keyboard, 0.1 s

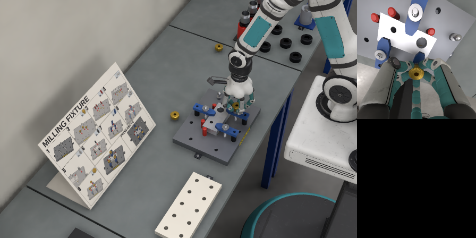R 180 1394 1251, 0 100 0, 88 0 48, 27, tips 0 -22 146, 21 -7 146, 12 18 146, -13 17 146, -21 -7 145. Base. Camera 1497, -2 76 65, 100 2 0

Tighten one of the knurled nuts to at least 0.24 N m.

> e11 x1 thumb 0 -3 1 index 4 -2 2 middle 2 4 2 ring -2 4 2 little -4 0 2
